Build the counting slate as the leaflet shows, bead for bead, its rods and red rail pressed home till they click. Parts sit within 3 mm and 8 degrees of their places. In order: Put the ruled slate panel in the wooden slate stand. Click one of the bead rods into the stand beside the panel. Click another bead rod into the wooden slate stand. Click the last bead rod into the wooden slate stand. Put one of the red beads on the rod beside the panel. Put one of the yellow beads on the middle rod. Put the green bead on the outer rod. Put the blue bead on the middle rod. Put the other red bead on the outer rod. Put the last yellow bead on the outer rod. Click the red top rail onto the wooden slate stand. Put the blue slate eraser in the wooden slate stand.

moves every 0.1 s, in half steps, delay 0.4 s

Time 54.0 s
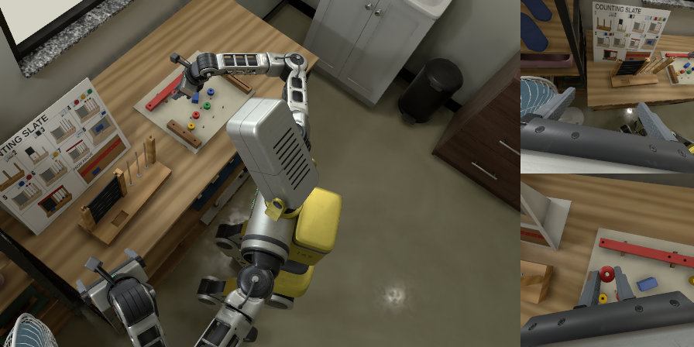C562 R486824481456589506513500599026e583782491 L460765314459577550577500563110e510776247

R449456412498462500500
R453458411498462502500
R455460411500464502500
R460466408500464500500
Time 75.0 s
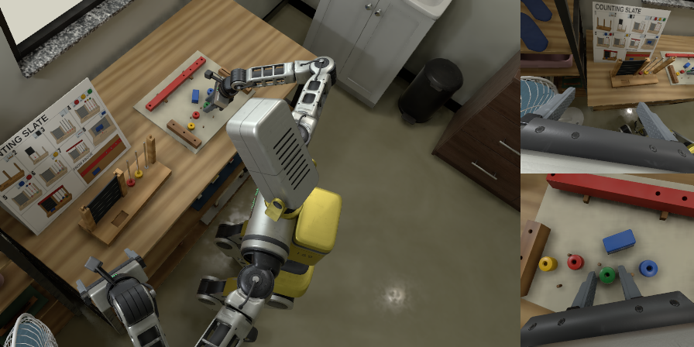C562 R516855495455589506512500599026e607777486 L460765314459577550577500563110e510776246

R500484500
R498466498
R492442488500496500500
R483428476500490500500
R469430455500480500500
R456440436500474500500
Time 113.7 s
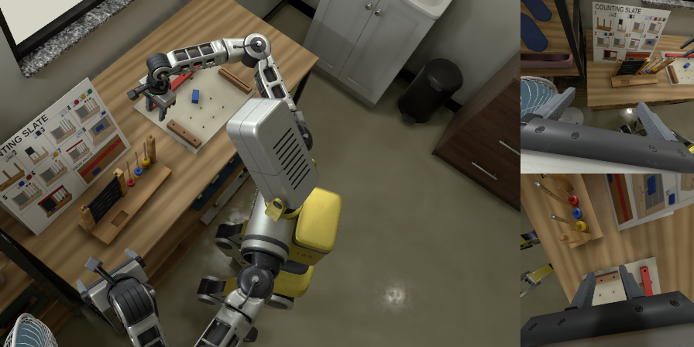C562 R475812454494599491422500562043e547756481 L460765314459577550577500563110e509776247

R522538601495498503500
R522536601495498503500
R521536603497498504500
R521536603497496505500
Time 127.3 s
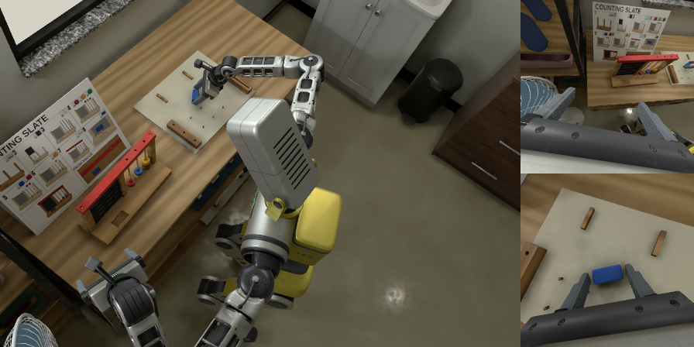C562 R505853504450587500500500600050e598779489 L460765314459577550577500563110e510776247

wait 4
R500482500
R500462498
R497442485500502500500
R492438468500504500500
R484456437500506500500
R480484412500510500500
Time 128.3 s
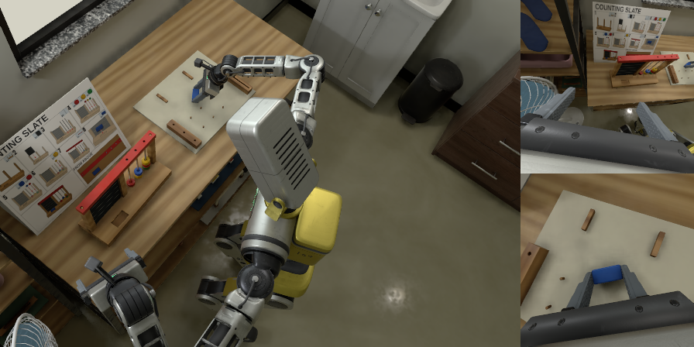C562 R505851504450587500500500600049e598779488 L460765314459577550577500563110e510776247

R476500399500512500500
R477500397500512500500
R477500395498512500500
R477500395498512500500
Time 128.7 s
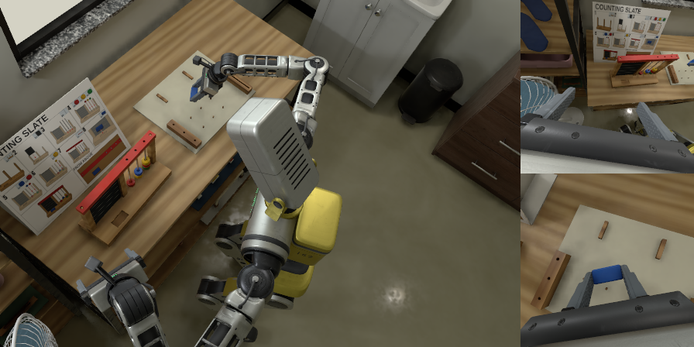C562 R503840494450587502504500600049e601780488 L460765314459577550577500563110e510776247

R477502397498512500500
R477502397500512500500
R477500397500512500500e394476500
R477500397498512502500
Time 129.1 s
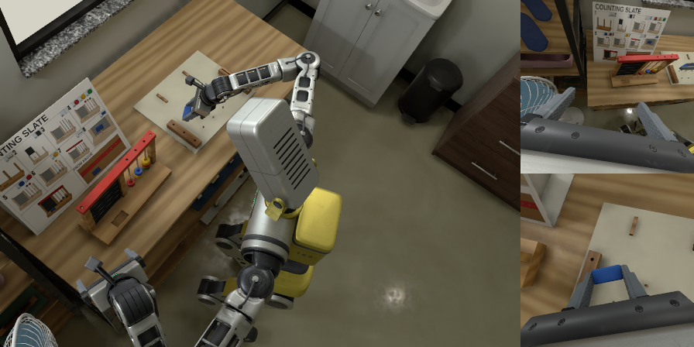C562 R498840472451587507513500599049e594778490 L460765314459577550577500563110e510776247

R476500399498512502500
R477500397498512500500
R477500397500512500500e367492450
R477500395500512500500e369494434
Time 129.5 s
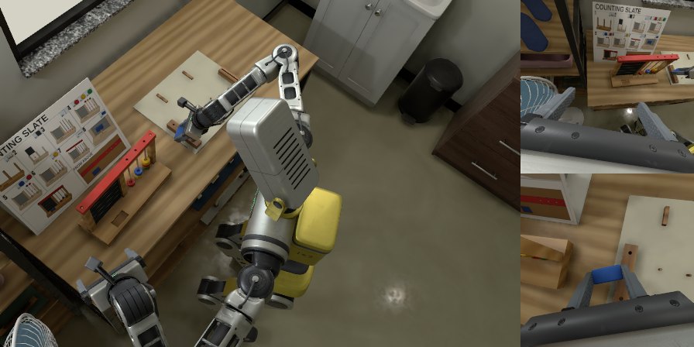C562 R493840450451587511521499598049e574774491 L460765314459577550577500563110e510776247

R475500397500512500500e379498426 Le505498497
R472500398498512500500e391506416
R466500401498512500500e403506408
R459500404500512500500
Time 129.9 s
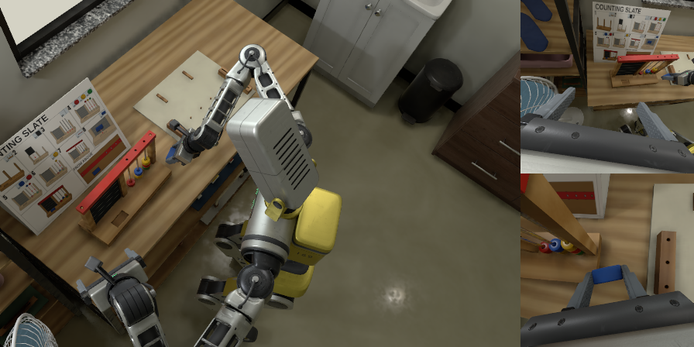C562 R488841428452586515529500596049e548772484 L460765314459577550577500563110e509776247

R450500408500512500500
R441500412500510500500
R433500419498510502500
R426500425498512502500
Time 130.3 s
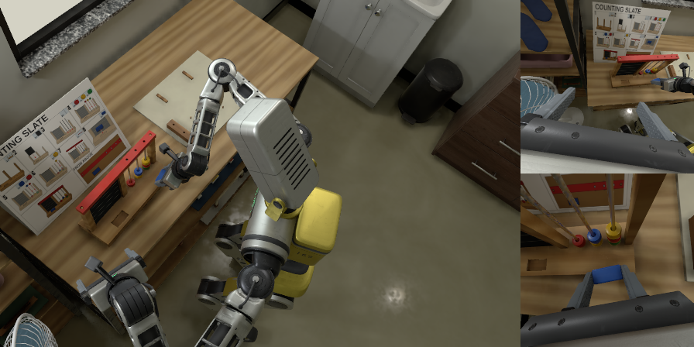C562 R481840407454587519538500592049e524772467 L460765314459577550577500563110e510776246

R423500431500512500500
R424500433500510500500
R439512448500506502500
R458524467500504502500
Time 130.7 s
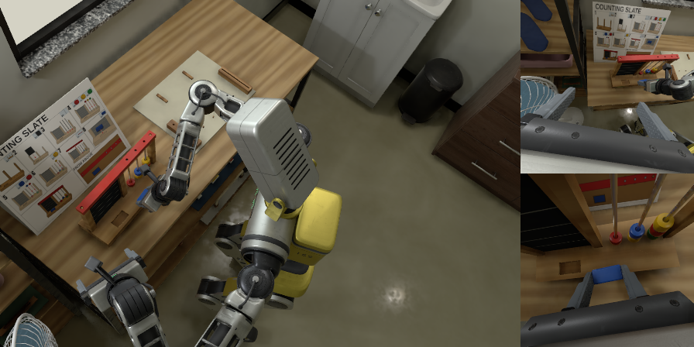C562 R468841389456587523546500589049e511775447 L460765314459577550577500563110e510776246

R479524485
R493518496
hold
R500502502
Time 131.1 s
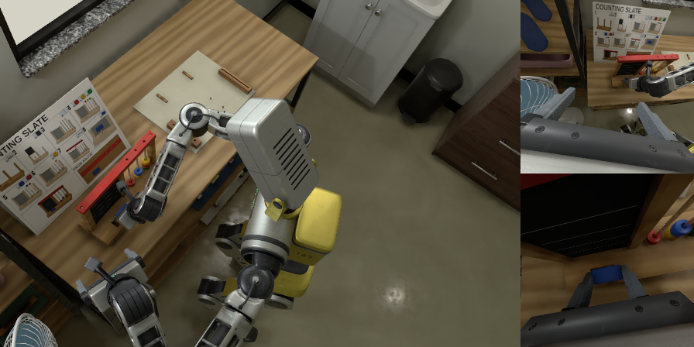C562 R454842376458587526552500585049e505778428 L460765314459577550577500563110e510776246

hold
hold
hold
R498504500500502500500
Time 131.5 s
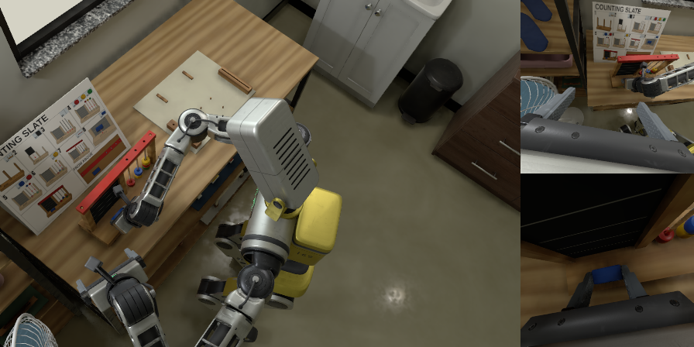C562 R453846375458587526553500585049e505781425 L460765314459577550577500563110e510776246

R498508500
R500512498
R500512498
R500512500
R500510500
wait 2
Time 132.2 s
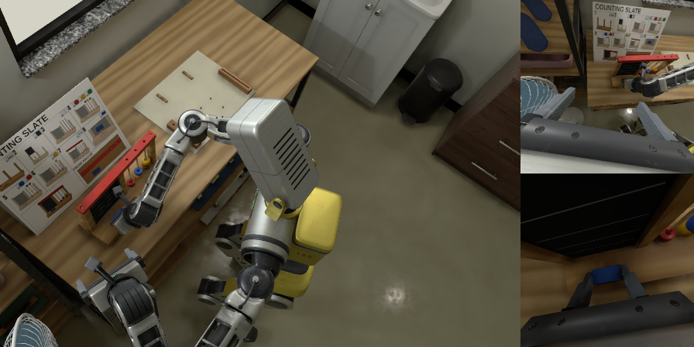C562 R452847375458587527553500585049e505782424 L460765314459577550577500563110e510776246

R500502500500500500511
hold
hold
hold
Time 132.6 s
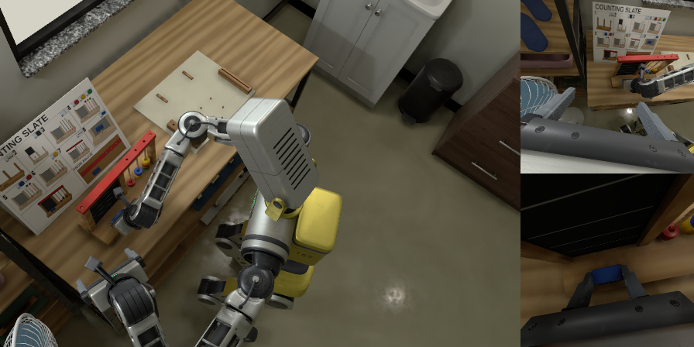C562 R452849375458587526553500585049e505783424 L460765314459577550577500563110e510776246

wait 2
R509480494
R519460488
R531438480502496502500e496458497
R543426472502492502500
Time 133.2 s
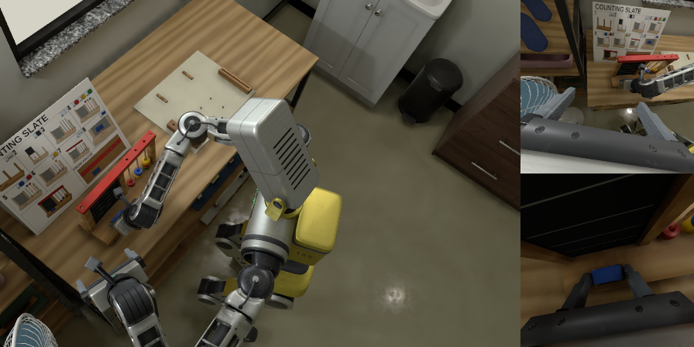C562 R452849375458587526553500585060e505783424 L460765314459577550577500563110e510776246

R552422466503486505500
R554422464503482507500
R553426464505480507500
R548432465505482505500
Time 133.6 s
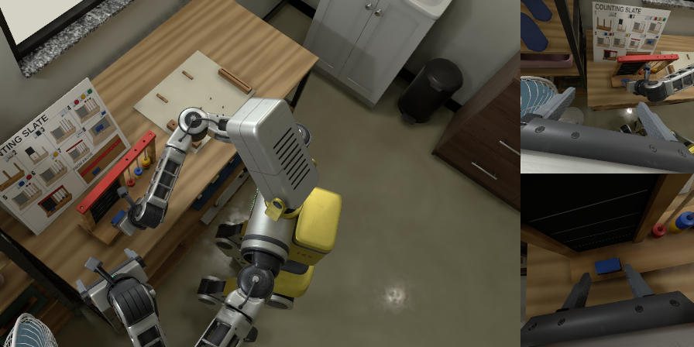C562 R457839372456586526552500586060e505778424 L460765314459577550577500563110e510776246

R538450473503486505500
R524466483502490502500
R512482492
hold
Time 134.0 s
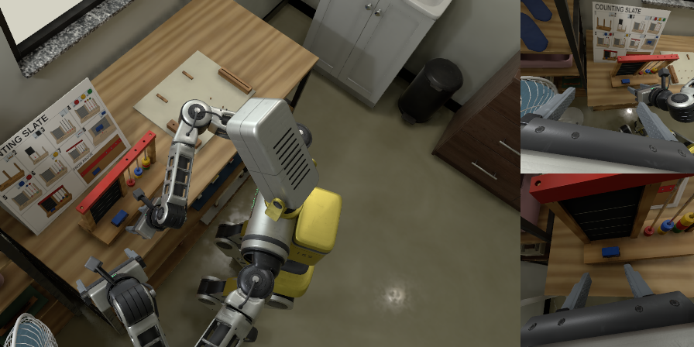C562 R469823364449583522540500592060e505768424 L460765314459577550577500563110e510776246

hold
R500502500
hold
hold
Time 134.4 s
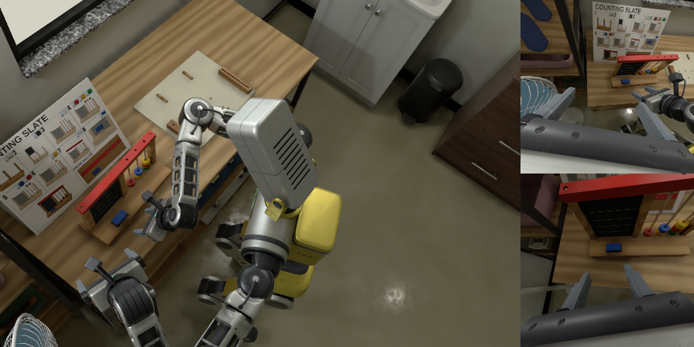C562 R473817361446582520535500594060e506764422 L460765314459577550577500563110e510776246

hold
hold
hold
hold
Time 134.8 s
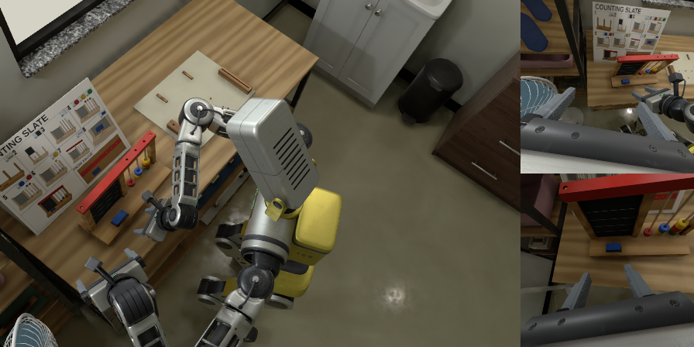C562 R473817361447582520535500594060e506764422 L460765314459577550577500563110e510776246

hold
hold
hold
hold
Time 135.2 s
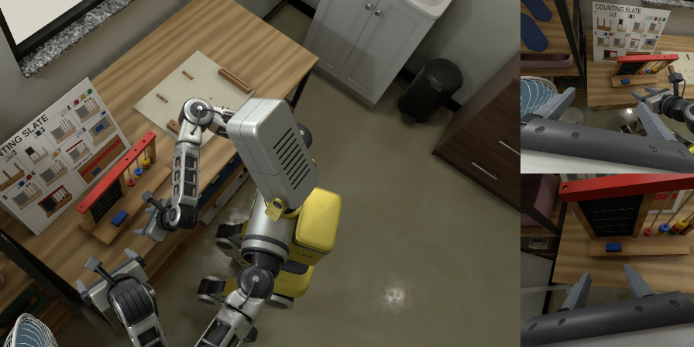C562 R473817361447582520535500594060e506764422 L460765314459577550577500563110e510776246

done
